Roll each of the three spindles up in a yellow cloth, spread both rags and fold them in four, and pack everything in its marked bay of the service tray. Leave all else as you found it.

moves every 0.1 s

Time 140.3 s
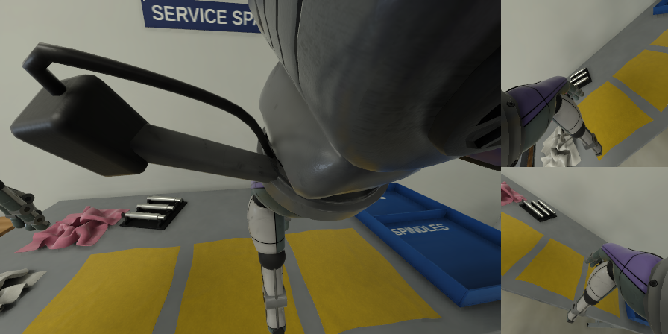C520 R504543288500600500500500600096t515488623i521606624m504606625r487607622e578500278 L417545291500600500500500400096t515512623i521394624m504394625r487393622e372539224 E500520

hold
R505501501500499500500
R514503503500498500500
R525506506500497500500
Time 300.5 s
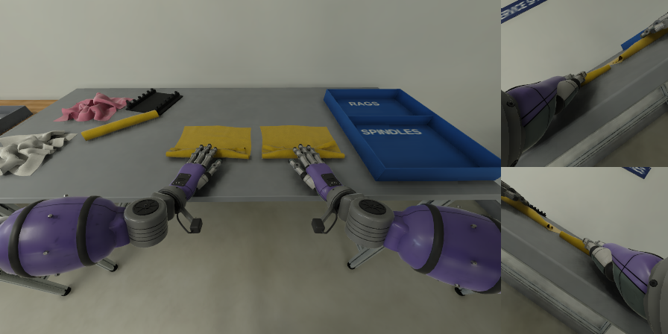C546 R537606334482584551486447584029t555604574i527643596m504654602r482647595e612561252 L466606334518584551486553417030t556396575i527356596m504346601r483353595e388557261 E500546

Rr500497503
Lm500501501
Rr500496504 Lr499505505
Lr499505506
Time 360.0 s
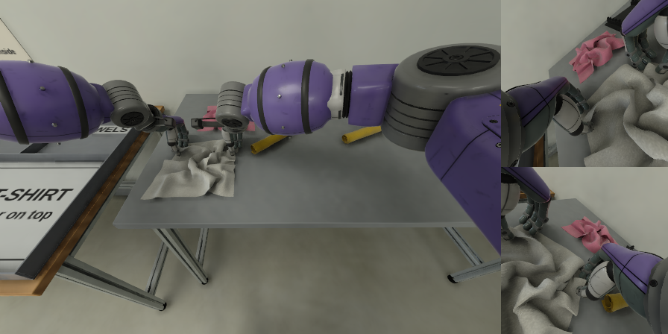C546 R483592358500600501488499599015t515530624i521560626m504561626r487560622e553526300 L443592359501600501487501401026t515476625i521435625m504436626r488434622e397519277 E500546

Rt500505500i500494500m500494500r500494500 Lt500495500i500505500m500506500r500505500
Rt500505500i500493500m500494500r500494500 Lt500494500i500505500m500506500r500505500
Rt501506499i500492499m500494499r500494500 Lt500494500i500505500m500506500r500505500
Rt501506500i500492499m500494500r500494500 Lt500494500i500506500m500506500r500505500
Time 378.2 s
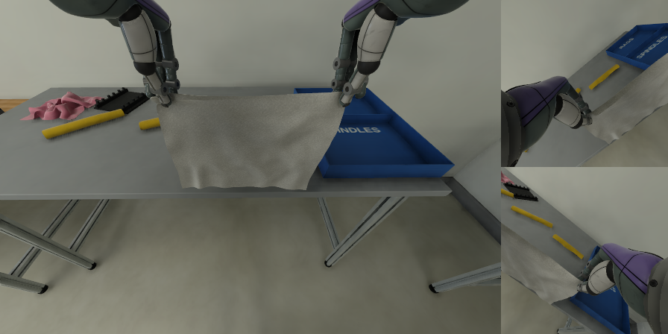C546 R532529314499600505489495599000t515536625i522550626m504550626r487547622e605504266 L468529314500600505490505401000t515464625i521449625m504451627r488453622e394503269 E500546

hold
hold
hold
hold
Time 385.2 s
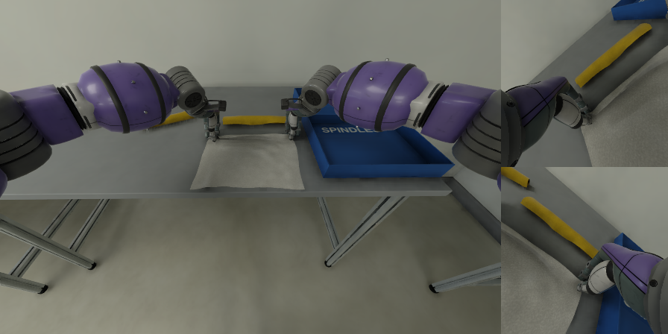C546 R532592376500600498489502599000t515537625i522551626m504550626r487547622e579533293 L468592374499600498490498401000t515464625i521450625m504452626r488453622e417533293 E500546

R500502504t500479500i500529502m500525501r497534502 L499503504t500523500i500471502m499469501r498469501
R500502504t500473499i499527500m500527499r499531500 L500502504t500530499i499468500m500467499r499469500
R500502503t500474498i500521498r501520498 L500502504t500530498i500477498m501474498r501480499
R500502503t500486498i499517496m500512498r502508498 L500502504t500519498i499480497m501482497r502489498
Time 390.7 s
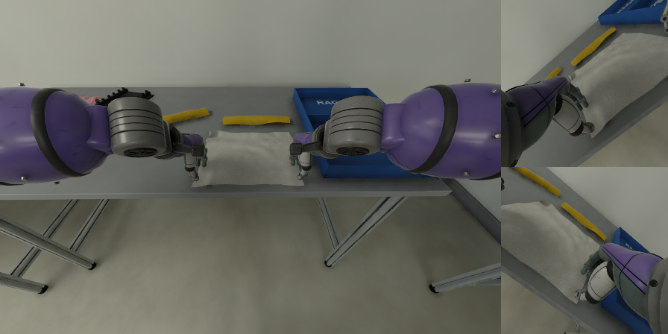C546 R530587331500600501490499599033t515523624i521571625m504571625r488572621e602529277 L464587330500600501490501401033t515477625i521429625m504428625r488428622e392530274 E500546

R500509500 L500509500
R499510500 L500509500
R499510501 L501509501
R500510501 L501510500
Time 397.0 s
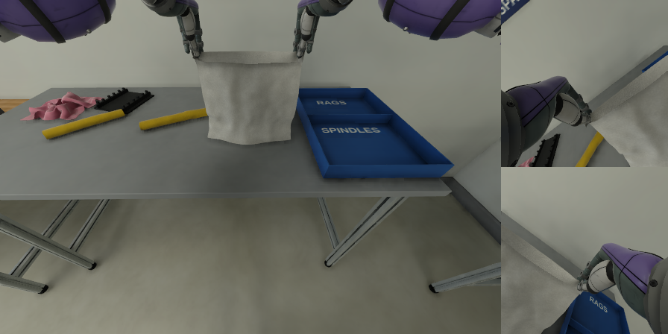C546 R529531383496595531489469595000t515538626i522551626m504549626r488547622e580510290 L464531383503595531490531405000t515461625i522448626m503450625r488453622e414512288 E500546

R501483515503501500500 L500484515503500500500
R500489511503500500500 L500488511
R500494506 L499493506
R501498502
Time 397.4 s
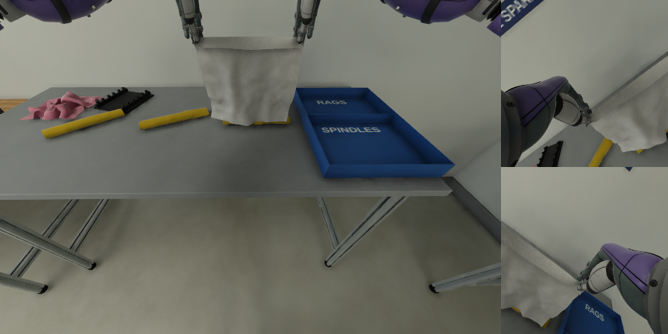C546 R529524389497594534490466593000t515538626i522551626m504549626r488547622e576509291 L464524389503594534490534406000t515461625i522448626m503450625r488453622e419509290 E500546

hold
hold
hold
R500500500
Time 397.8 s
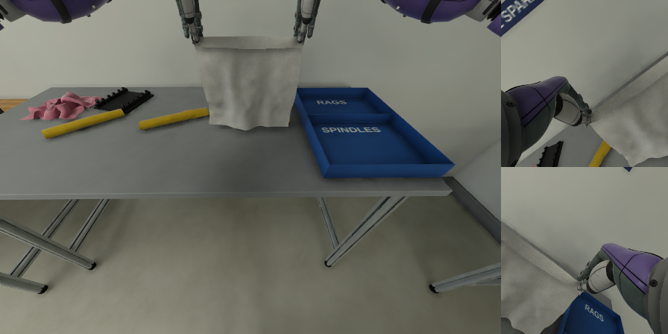C546 R530524389497594534490466593000t515538626i522551626m504549626r488547622e576509291 L464524389503594534490534406000t515461625i522448626m503450625r488453622e419509290 E500546

hold
hold
hold
hold
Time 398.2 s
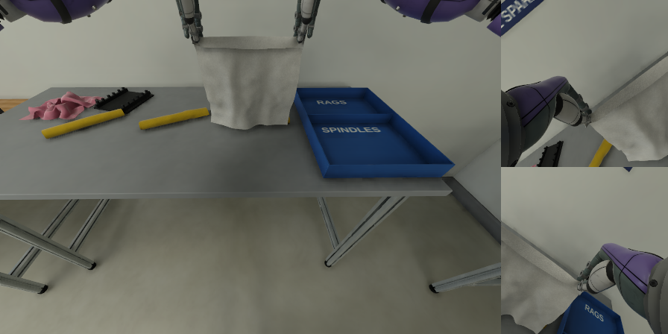C546 R529524389497594534490466593000t515538626i522551626m504549626r488547622e576509291 L464524389503594534490534406000t515461625i522448626m503450625r488453622e419509290 E500546

L500500500
hold
hold
hold
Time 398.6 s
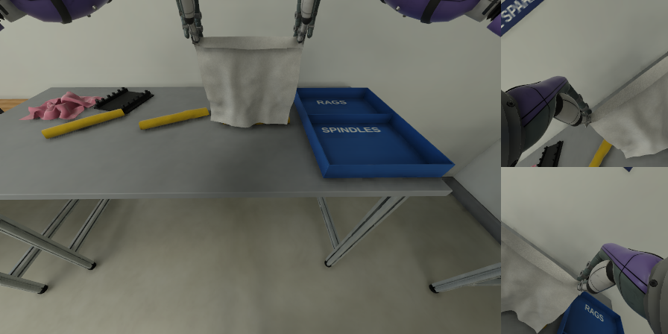C546 R529524389497594534490466593000t515538626i522551626m504549626r488547622e576509291 L464524389503594534490534406000t515461625i522448626m503450625r488453622e419509290 E500546

hold
hold
hold
hold
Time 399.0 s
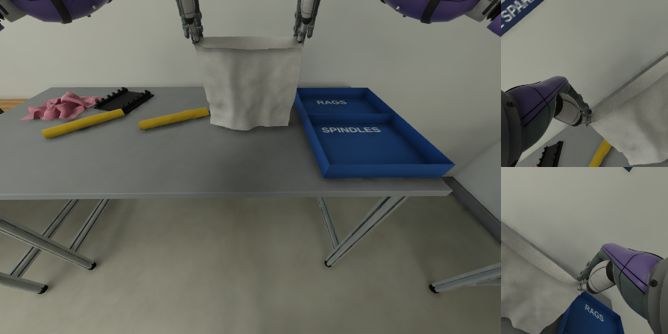C546 R529524389497594534490466593000t515538626i522551626m504549626r488547622e576509291 L464524389503594534490534406000t515461625i522448626m503450625r488453622e419509290 E500546

hold
hold
hold
hold
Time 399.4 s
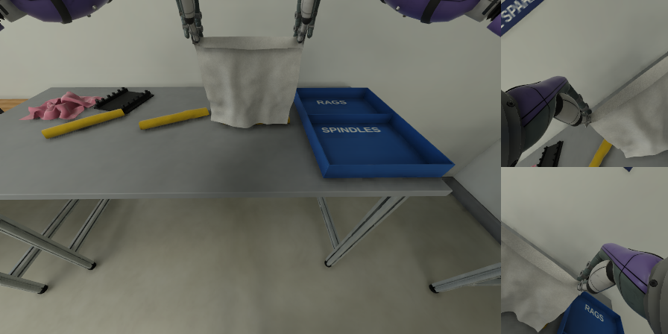C546 R529524389497594534490466593000t515538626i522551626m504549626r488547622e576509291 L464524389503594534490534406000t515461625i522448626m503450625r488453622e419509290 E500546

hold
hold
hold
hold
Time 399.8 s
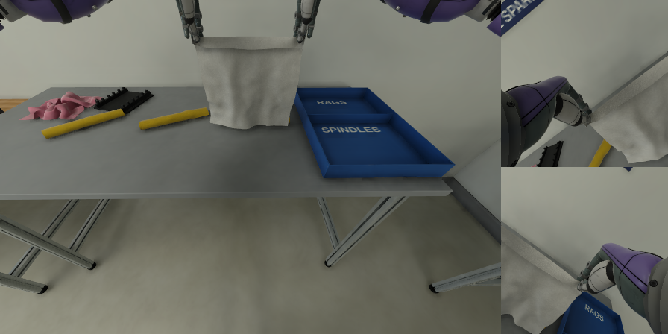C546 R529524389497594534490466593000t515538626i522551626m504549626r488547622e576509291 L464524389503594534490534406000t515461625i522448626m503450625r488453622e419509290 E500546

hold
hold
hold
hold
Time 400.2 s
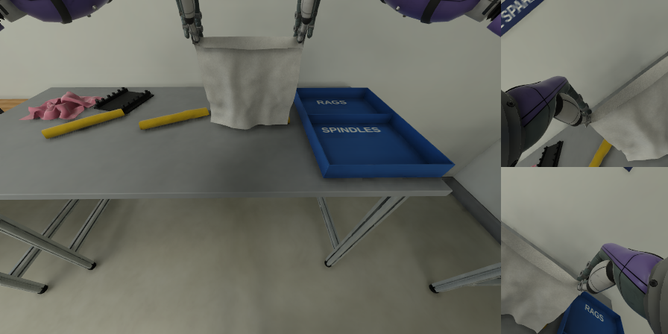C546 R529524389497594534490466593000t515538626i522551626m504549626r488547622e576509291 L464524389503594534490534406000t515461625i522448626m503450625r488453622e419509290 E500546

hold
hold
hold
hold
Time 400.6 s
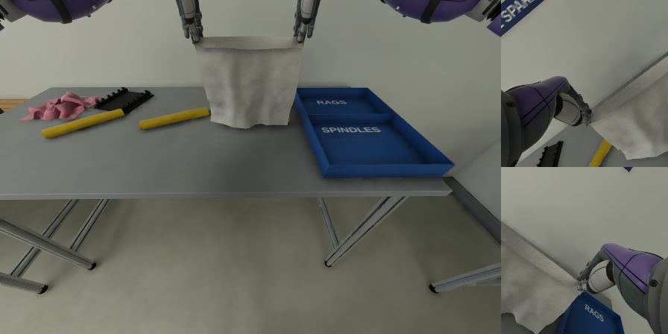C546 R529524389497594534490466593000t515538626i522551626m504549626r488547622e576509291 L464524389503594534490534406000t515461625i522448626m503450625r488453622e419509290 E500546

hold
hold
hold
hold
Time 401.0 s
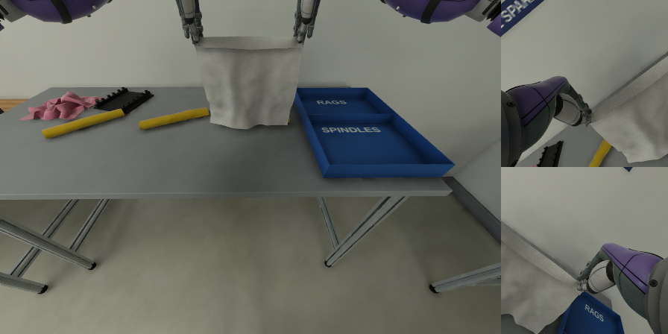C546 R529524389497594534490466593000t515538626i522551626m504549626r488547622e576509291 L464524389503594534490534406000t515461625i522448626m503450625r488453622e419509290 E500546

hold
hold
hold
hold
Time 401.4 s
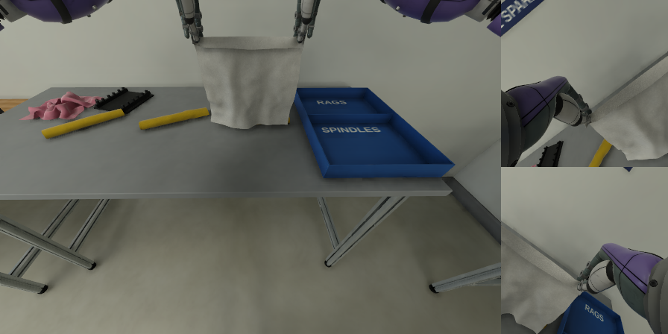C546 R529524389497594534490466593000t515538626i522551626m504549626r488547622e576509291 L464524389503594534490534406000t515461625i522448626m503450625r488453622e419509290 E500546

hold
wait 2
R500504502e500498499 L500504502
R500509502 L500509502
R500514497499500500500 L500514497
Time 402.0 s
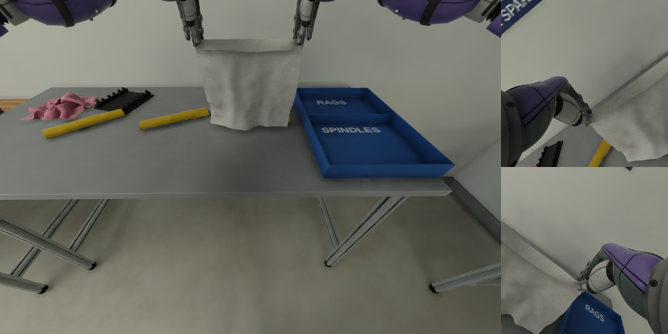C546 R529526390497594534490465593000t515538626i522551626m504549626r488547622e576508291 L464526389503594534490534406000t515461625i522448626m503450625r488453622e419510290 E500546

R501517491498500500500 L499516491499500500500
R501516485498500500500 L499516485498500500500
R500515481497500500500 L500516481497500500500
R501514479497500500500 L500515479497500500500
